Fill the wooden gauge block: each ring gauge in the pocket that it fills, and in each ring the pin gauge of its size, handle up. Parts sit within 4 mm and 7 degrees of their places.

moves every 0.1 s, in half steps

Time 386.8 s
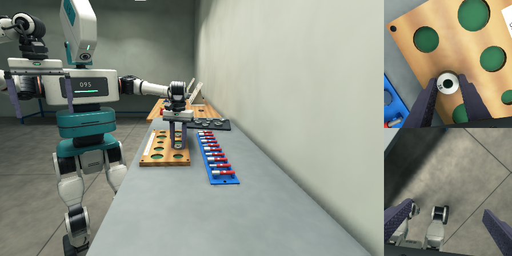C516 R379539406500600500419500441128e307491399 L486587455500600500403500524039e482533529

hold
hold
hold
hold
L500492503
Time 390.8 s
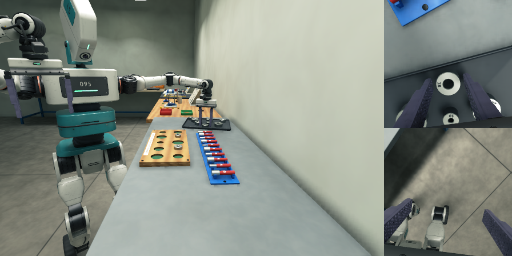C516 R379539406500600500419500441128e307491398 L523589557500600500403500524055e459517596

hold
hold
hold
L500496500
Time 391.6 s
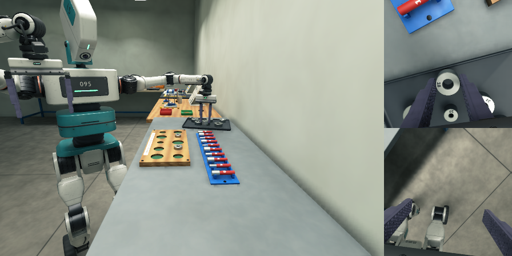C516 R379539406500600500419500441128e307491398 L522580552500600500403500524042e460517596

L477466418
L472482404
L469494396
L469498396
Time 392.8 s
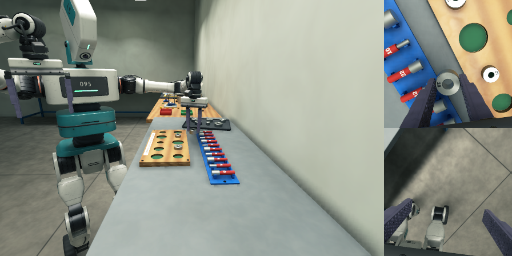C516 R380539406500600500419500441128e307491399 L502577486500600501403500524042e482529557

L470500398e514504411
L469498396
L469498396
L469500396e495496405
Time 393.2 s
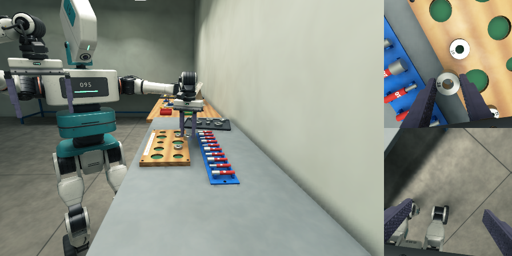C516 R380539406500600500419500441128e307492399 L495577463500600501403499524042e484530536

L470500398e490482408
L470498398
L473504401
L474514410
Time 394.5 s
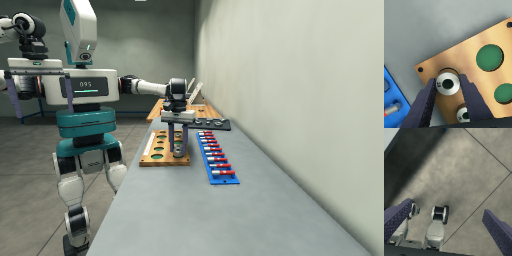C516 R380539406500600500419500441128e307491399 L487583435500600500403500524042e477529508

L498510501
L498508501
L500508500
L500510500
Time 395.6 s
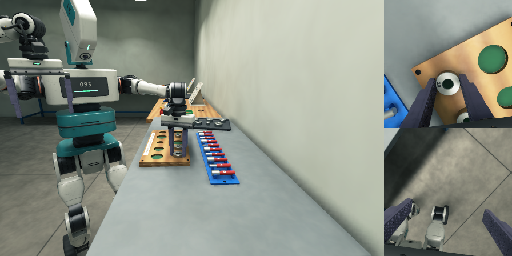C516 R379539406500600500419500441128e307491399 L487587435500600500403500524042e477531508

hold
hold
hold
hold
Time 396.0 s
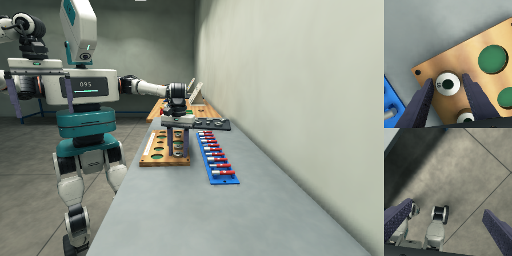C516 R379539406500600500419500441128e307491399 L487587435500600500403500524052e477531508

L501490504
L501476509
L507468530
L510474562
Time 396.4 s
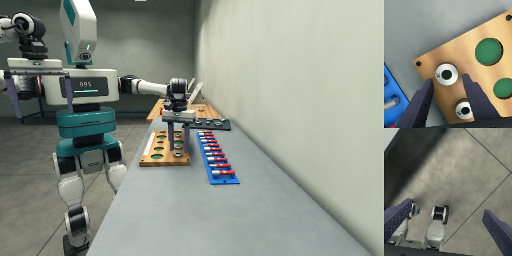C516 R379539406500600500419500441128e307491399 L488582439500600500403500524052e478529511

L515484588500500500512
L518494600
L518500606
L518502606
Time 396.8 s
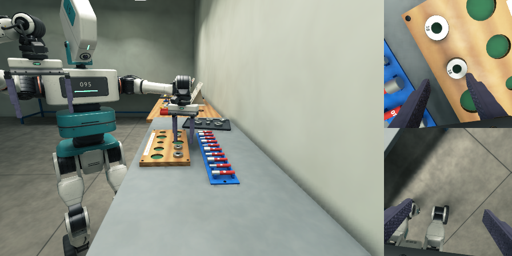C516 R379539406500600500419500441128e307491399 L492581461501600499403501524064e483530532

L518502606
L518500606
L518500606
L519500605
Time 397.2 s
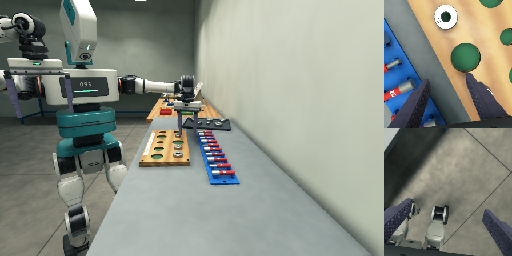C516 R379539406500600500419500441128e307491399 L496581484501600499403501524064e482529554

L518500606
L518500606
L518500606
L519500605
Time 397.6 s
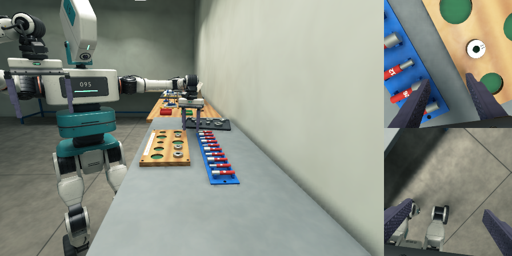C516 R379539406500600500419500441128e307491399 L500581507501600500403501524064e476525575

L518500603
L519500605
L518500606
L518500606e448486558
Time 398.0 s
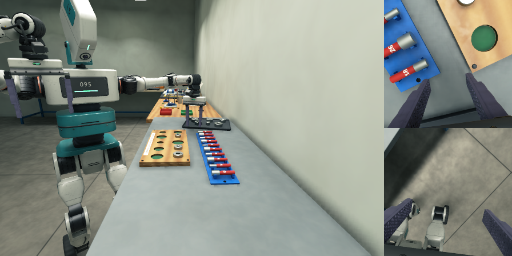C516 R379539406500600500419500441128e307491399 L504581530500600500403500524064e464519592

L519500605e448488550
L519500605
L518498606
L516498604
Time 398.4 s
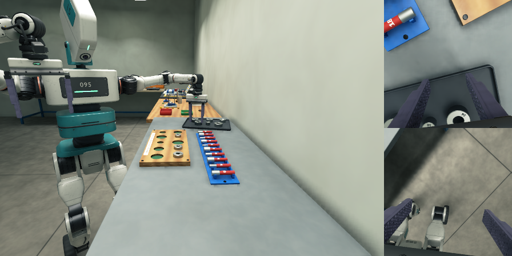C516 R379539406500600500419500441128e307491399 L508581553500600499403500524064e452515602

L518502603
L518504600e470498520
L516506583
L508512556
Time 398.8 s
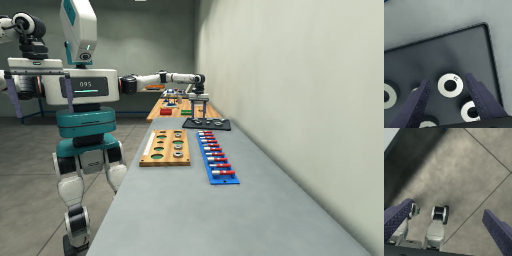C516 R380539406500600500419500441128e307491399 L512582573500600499403500524064e445514607

L505514531
hold
hold
hold
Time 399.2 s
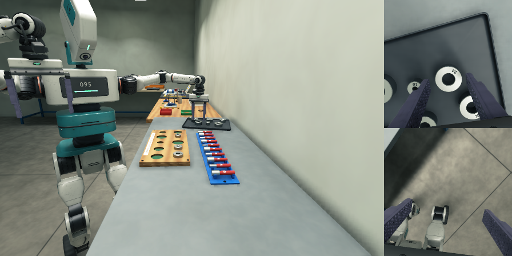C516 R379539406500600500419500441128e307491399 L512583575500600500403500524064e444514607

L500512500
L500524500
L499526498
L499520498
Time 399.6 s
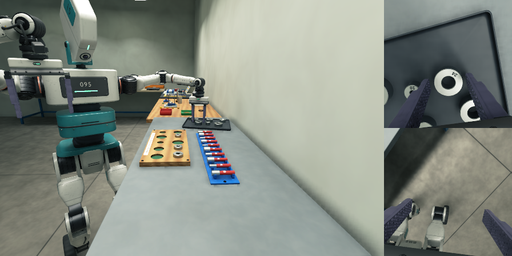C516 R380539406500600500419500441128e307491399 L512588575500600500403500524064e444514607

L500512500
hold
hold
L500500500500500500478
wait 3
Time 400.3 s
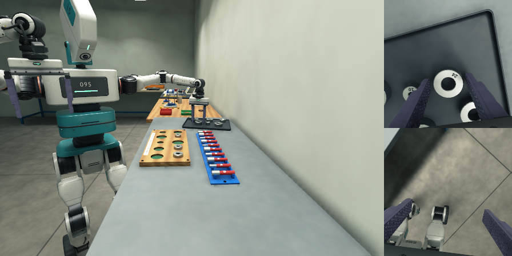C516 R379539406500600500419500441128e307491399 L512589575500600500403500524064e444514607

hold
hold
L500496500
L499480496
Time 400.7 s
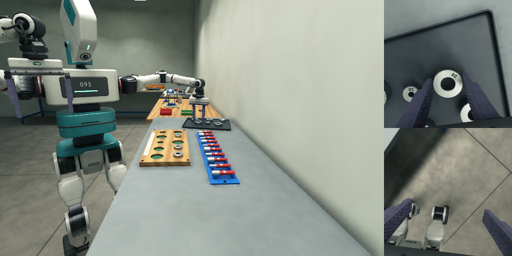C516 R380539406500600500419500441128e307491399 L512588575500600500403500524052e444514607

L496460488
L486448463
L479448436e514504492
L472464414
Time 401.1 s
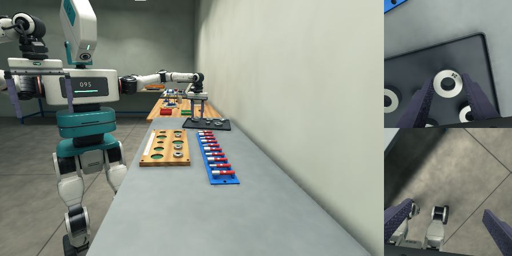C516 R379539406500600500419500441128e307491399 L509578565501600500403501524052e445514607

L469480404
L467492400
L468498398
L468500398
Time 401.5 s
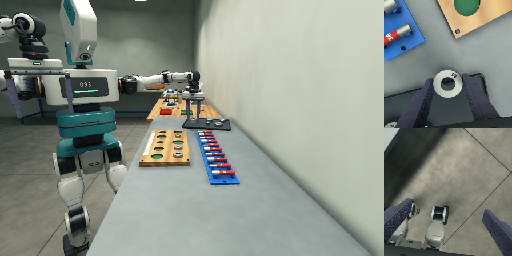C516 R380539406500600500419500441128e307491399 L501577543500600501403500524052e453515602

L466498399
L466498399
L467498400
L469498399
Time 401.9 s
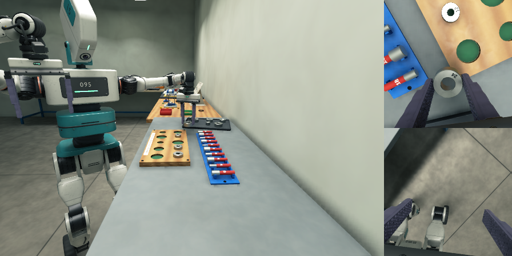C516 R380539406500600500419500441128e307491399 L495577524500600501403500524052e464519592

L468498398
L468498398
L467498400
L467500400e543524409
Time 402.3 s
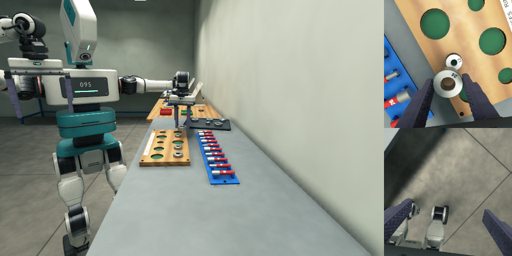C516 R380539406500600500419500441128e307491399 L487577499500600501403500524052e476525574

L468500398e537516404
L468498398
L467498400
L467498400
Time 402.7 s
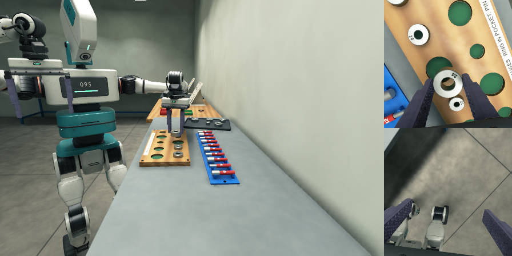C516 R380539406500600500419500441128e307491399 L480577477500600501403500524052e483529552

L466498399e507500401
L466498399e501484403
L468498398
L466498399e487486403
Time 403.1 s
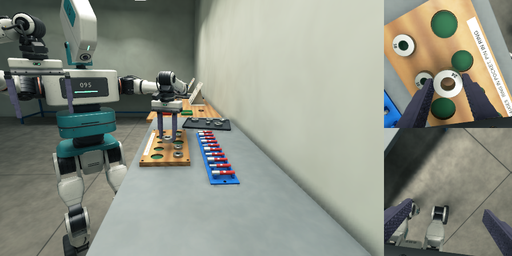C516 R380539406500600500419500441128e307492399 L472577454500600501403500524052e483528529

L467498400e480478408
L471504405e475486414
L472514414e472500424
L482524441e479506451
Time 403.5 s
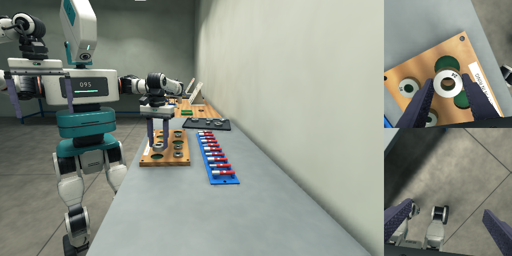C516 R379539406500600500419500441128e307491399 L467579437500600501403500524052e477525509

L490526470
L497516490
L502506499
hold
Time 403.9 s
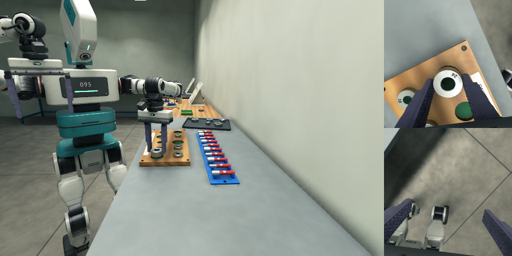C516 R380539406500600500419500441128e307491399 L465583433500600500403500524052e476527506

hold
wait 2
L498500501
L498504501
L500508500
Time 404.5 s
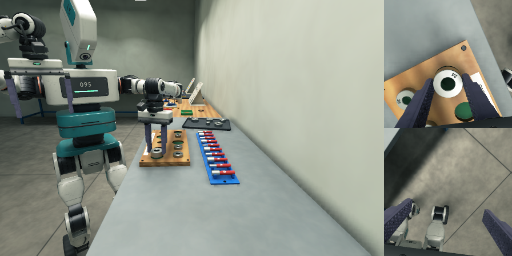C516 R380539406500600500419500441128e307491399 L465583433500600500403500524052e476527506

L500508500
L500508500
L500508500
L500508500
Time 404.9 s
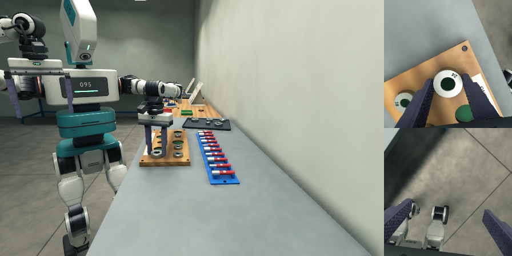C516 R380539406500600500419500441128e307491399 L465586433500600500403500524052e476528506

L500508500
L500506500
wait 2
L500502500500500500510
hold
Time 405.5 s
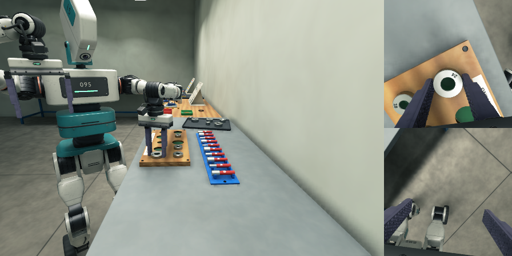C516 R379539406500600500419500441128e307491399 L465587433500600500403500524052e476529506

hold
hold
L498498501
L501482504
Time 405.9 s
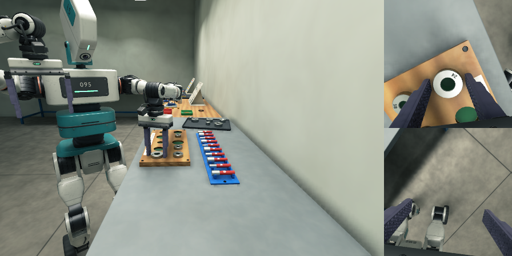C516 R379539406500600500419500441128e307491399 L465587433500600500403500524062e476529506

L505468511
L515470534
L527480562
L538490583
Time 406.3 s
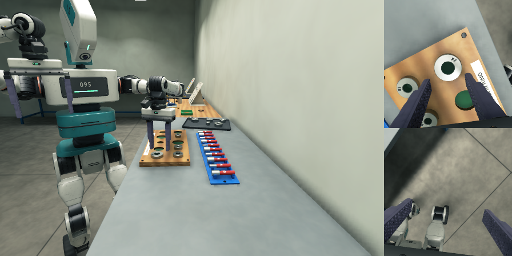C516 R379539406500600500419500441128e307491399 L469581440501600500403501524062e479527514

L541498594501500502482
L543500597
L545500599
L543500600
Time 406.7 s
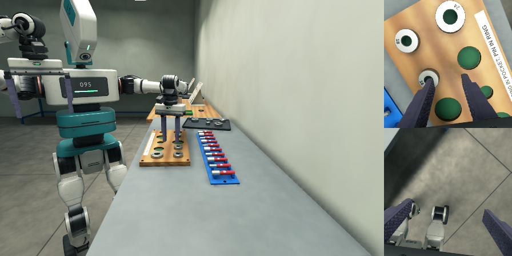C516 R379539406500600500419500441128e307491399 L477581458500600500403500524049e484527535

L543500600
L545500599
L545500599
L545500599
